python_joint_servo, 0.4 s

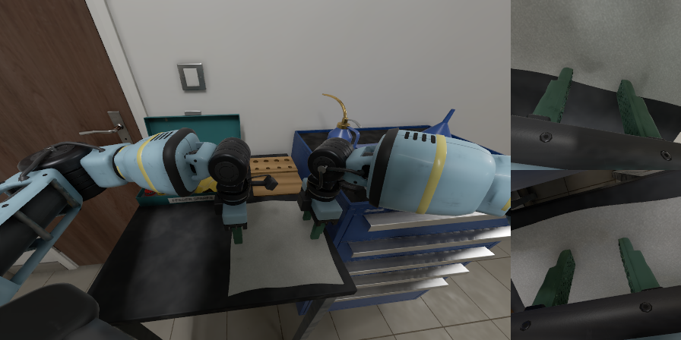R joints 133 11 -106 84 -76 78 -46, 530 -11 33, 1 0 -100, -90 -43 -1, 48. L joints 118 42 -84 117 90 -94 10, 450 164 38, 0 0 -100, -90 -43 0, 48. Torso joints 359. Base. Head 20 36. Camera 213 30 417, 76 28 -58, 34 -94 0
right.servo_j([2.329, 0.186, -1.852, 1.465, -1.325, 1.361, -0.798])
right.gripper.move(0.048)
left.servo_j([2.062, 0.734, -1.474, 2.038, 1.575, -1.642, 0.179])
left.gripper.move(0.048)
torso.move(0.359)
base.move(0.000, 0.000, 0.000)
head.move(0.351, 0.620)

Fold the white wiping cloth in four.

right.servo_j([2.313, 0.186, -1.860, 1.460, -1.339, 1.346, -0.800])
left.servo_j([2.031, 0.709, -1.490, 2.046, 1.538, -1.619, 0.210])
